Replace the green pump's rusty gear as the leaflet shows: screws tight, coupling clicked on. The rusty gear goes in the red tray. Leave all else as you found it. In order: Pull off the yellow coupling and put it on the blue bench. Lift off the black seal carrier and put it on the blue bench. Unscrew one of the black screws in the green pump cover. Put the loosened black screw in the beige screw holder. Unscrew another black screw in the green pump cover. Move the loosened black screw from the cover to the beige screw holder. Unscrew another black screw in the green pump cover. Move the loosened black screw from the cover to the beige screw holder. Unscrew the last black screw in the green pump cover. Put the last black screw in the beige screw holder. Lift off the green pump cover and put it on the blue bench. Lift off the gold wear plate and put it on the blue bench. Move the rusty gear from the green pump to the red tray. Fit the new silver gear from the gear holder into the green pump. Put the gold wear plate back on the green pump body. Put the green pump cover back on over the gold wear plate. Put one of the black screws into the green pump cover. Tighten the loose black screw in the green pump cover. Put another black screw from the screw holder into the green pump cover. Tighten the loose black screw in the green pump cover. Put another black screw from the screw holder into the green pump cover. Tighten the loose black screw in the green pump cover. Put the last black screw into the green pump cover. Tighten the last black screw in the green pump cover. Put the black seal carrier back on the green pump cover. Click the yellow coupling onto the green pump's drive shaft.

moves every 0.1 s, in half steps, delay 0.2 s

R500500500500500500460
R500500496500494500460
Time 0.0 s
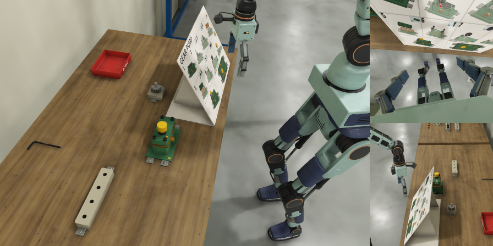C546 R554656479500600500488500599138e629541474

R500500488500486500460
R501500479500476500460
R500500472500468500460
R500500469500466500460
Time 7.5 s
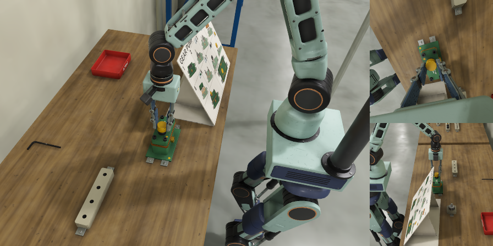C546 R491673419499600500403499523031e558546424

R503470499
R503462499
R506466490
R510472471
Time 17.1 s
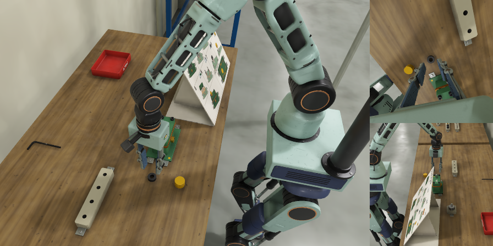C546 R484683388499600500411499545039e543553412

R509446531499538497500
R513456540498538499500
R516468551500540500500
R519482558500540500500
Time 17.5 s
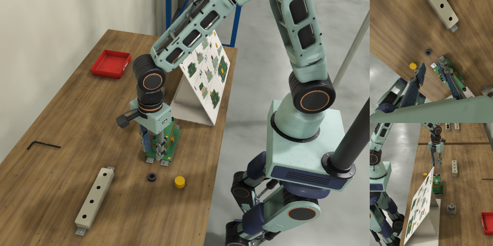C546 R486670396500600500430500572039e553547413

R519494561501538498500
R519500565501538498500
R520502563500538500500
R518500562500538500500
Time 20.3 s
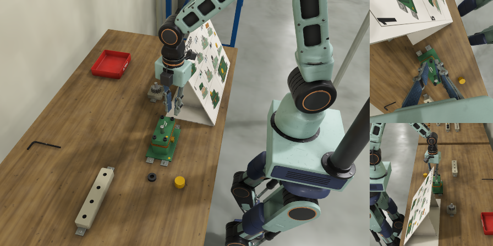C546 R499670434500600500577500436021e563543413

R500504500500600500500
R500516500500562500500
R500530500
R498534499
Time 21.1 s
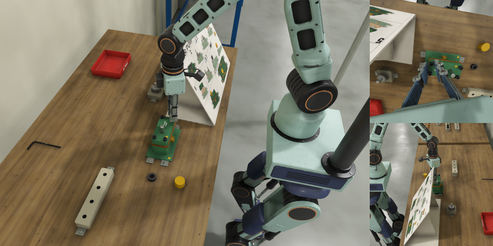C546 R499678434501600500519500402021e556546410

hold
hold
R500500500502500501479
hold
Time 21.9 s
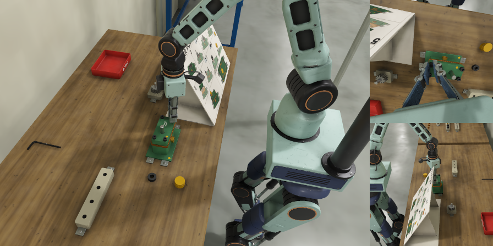C546 R499679434500600500519500402012e556546410

R500500500500478500500
R500500500500438500500
R500498500500410500500
R500498500500402500500
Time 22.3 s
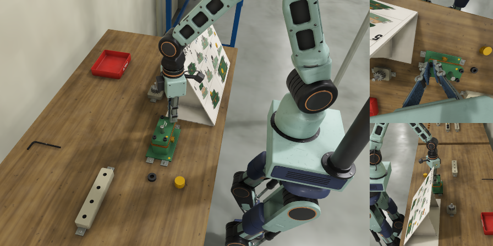C546 R499679434500600500540500408012e556546411

R501498498500402500500
R501498498500402500500
R501498498500402500500
R501498498501404498500
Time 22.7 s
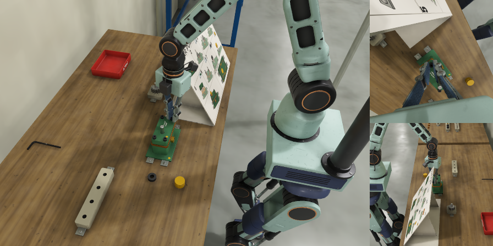C546 R498679434500600500592500461012e557545415

R501498498501400498500
R502498497500400500500
R504498498498402499500
R504498498499402497500
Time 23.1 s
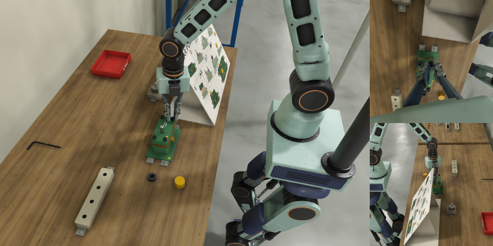C546 R498679434499600500590500543012e558545419

R504498498501402498500
R504498498501402498500e505500522
R504498498501402498500
R504498498501400498500
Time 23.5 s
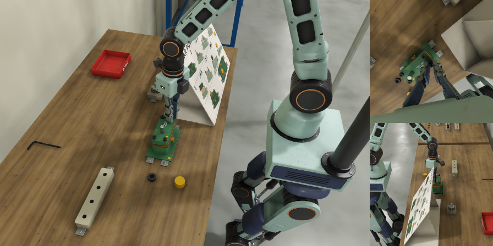C546 R498679434499600500546500589012e559545423

R505498499501402498500
R504498500501404498500
R504498500501402498500
R504498500501402498500
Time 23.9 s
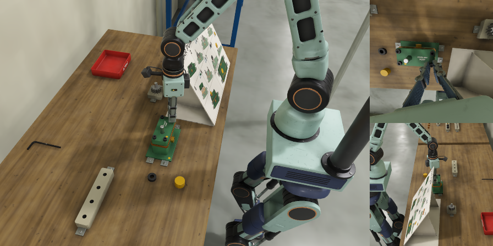C546 R498679434499600500463500593012e560546427

R504498500501424498500
R504498500501464498500
hold
hold
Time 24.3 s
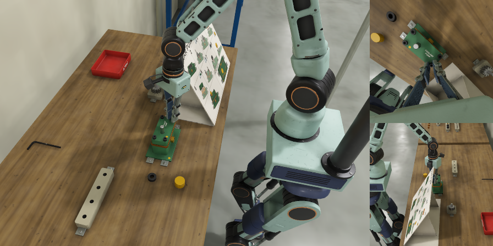C546 R498679434499600500427500568012e560546430

R500500500500500500500
hold
hold
hold
R502500501500500500510
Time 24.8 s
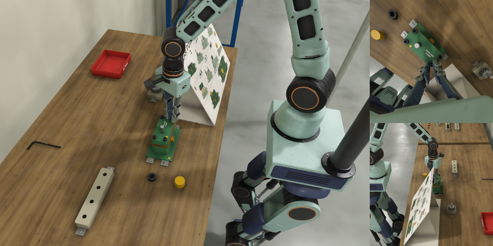C546 R498679434499600500426500568012e560546430

R502500501500500500507
hold
hold
R498500499500504500500
R500498500500538500500
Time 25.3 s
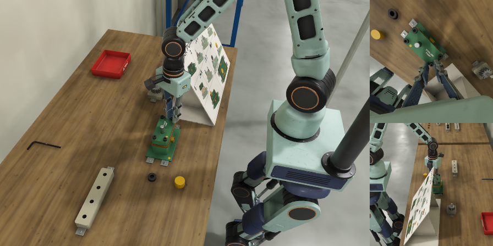C546 R498679434500600500426500568019e560546430

R502498501500582500500
R502500501500604500500
R500500500498610499500
R500500500498610499500
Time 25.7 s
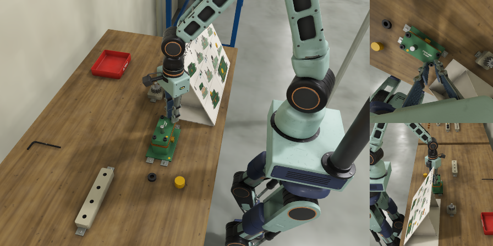C546 R499678434500600500469500595019e560546426

R500500500500610500500
R500502500500610500500
R500502500500608500500
R500500500500610500500
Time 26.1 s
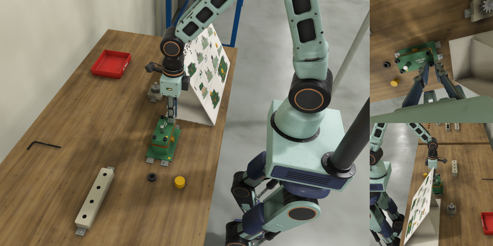C546 R499678434500600500541500591019e559545422

R500500500500610500500
R500500500499608502500
R500500500499610502500
R502500501500608500500
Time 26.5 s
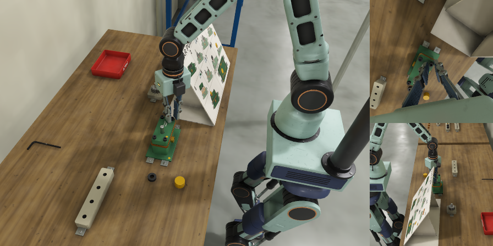C546 R498679434500600500595500530019e558545418

R500500500500608500500
R500500500500610500500
R500500500500610500500
R500500500500608500500
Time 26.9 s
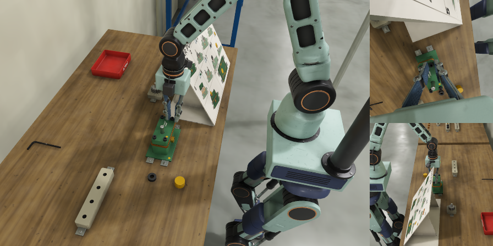C546 R499678434500600500581500441019e557546414

R500500500500608500500e498502487
R500500500500572500500
R502500501500528500500
R500500500
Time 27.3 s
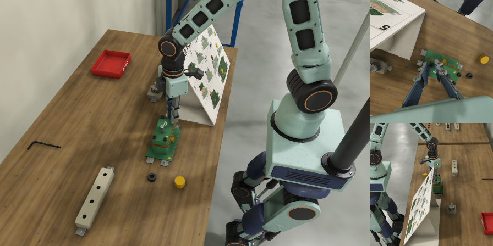C546 R498678434500600500522500402019e556546411

hold
R500500500500498500481
hold
hold
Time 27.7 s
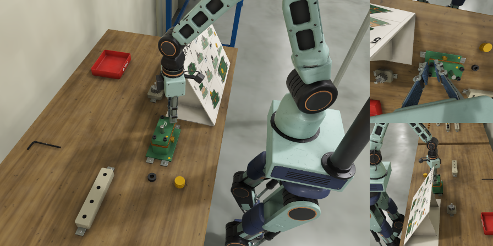C546 R498678434500600500520500402019e556546411

hold
hold
hold
R500500500500498500500
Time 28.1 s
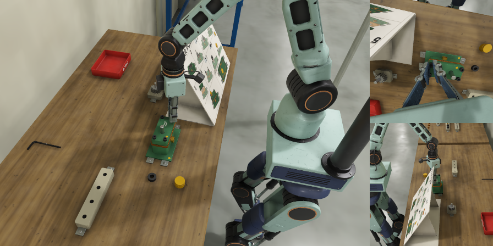C546 R499679434500600500520500402012e556546411

R500500500500466500500
R500500500500426500500
R500500500500406500500
R500500500500402500500
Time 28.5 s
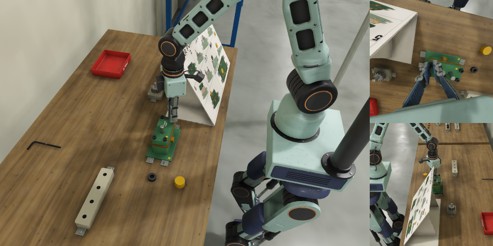C546 R499679434500600500538500408011e556546412

R498500499500400500500
R499500497500402500500
R501500498500400500500
R501500498500400500500
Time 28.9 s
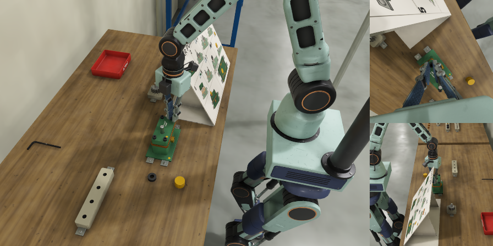C546 R498678434500600500594500466011e557546416

R501500498500402500500
R502500497500400500500
R502500497501400498500
R502500497501402498500
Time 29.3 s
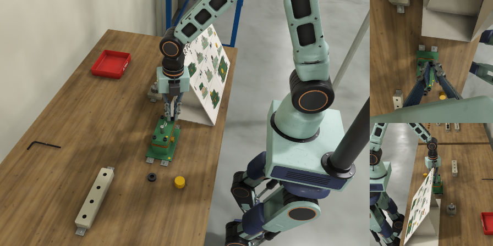C546 R498678434499600500591501541011e559545419

R504500498499402497500
R504500498499400497500
R504500498501400498500
R504500498501400498500
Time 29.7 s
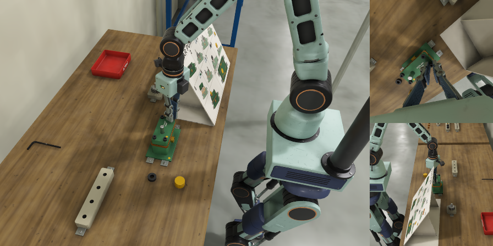C546 R498678434499600500547500588011e559546423

R503500499499402497500
R503500499499402497500
R504500500500402500500
R504500500500404500500
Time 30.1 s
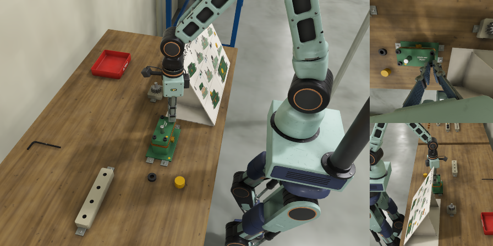C546 R498678434500600500474500596011e560546426

R503500499501436498500
R502500501501474498500
hold
hold
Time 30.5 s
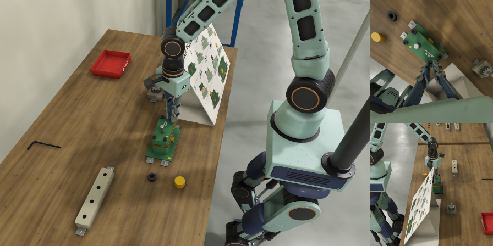C546 R498678433500600500425500567011e560546429

R502500501500502500510
R502500501500502500508
hold
hold
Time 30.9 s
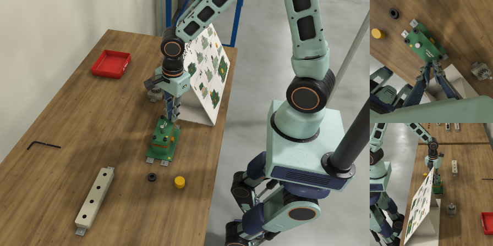C546 R498678434500600500425500566016e560546429

R500500500500502500500
R500500500500534500500
R500500500500574500500
R498500499500594500500
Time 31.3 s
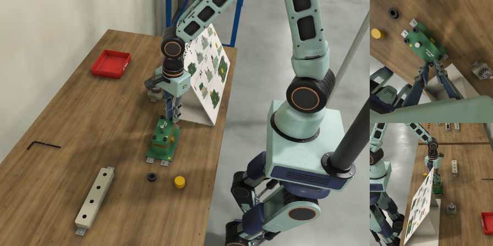C546 R499678434500600500433500574019e560546428

R500500500500600500500
R500500500500600500500
R500500500500598500500
R500500500499600502500
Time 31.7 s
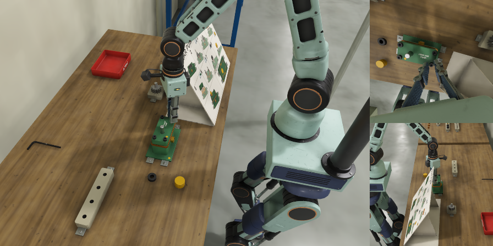C546 R499678434500600500500500600019e559546424

R500500500499600502500
R500500500500600500500
R500500500498600499500e496500491
R500500500498598499500
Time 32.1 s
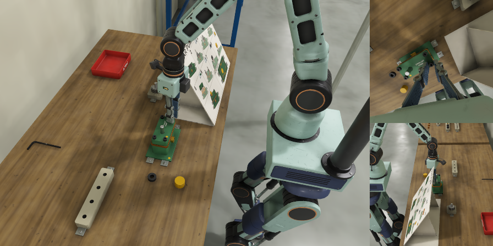C546 R498678434500600500569500572019e559545420

R499500502500598500500
R501500498500600500500
R501500498500600500500
R500500500500600500500
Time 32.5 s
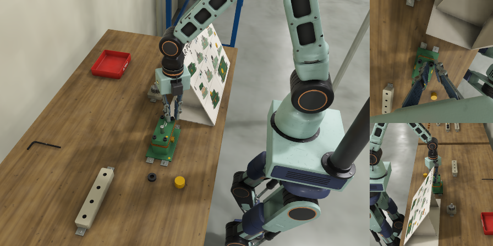C546 R498678434500600500600500505019e558546417

R500500500500600500500
R500500500500600500500
R502502501500600500500
R500502500500600500500
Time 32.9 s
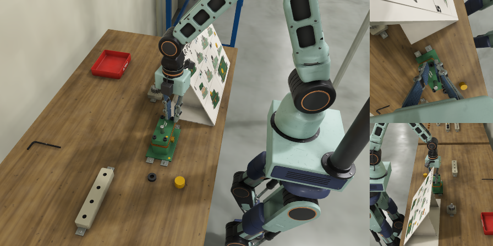C546 R498678434500600500581500442019e557546414

R500500500500596500500
R500498500500564500500
R500500500500526500500
hold
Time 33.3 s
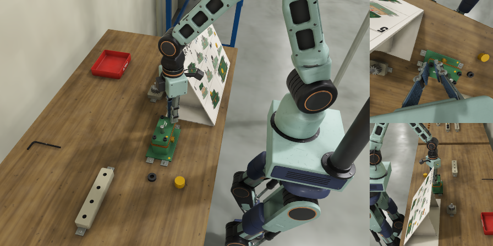C546 R498678433500600500520500402019e556546410

hold
R500500500500498500481
hold
hold
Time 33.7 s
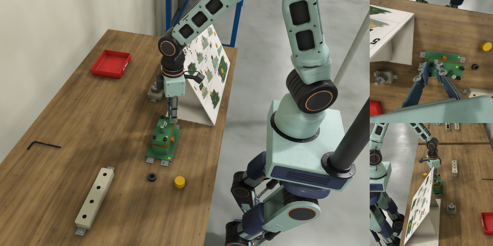C546 R498678434500600500518500402017e556546410

hold
hold
hold
R500500500500498500500
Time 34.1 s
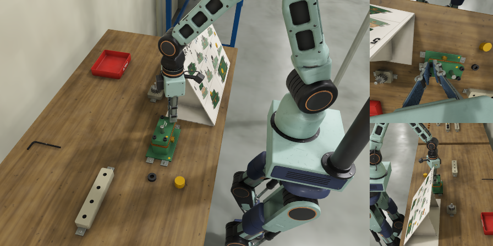C546 R498678434500600500518500402012e556546410

R500500500502466501500
R500498500502426501500
R500498500500406500500
R500498500500402500500
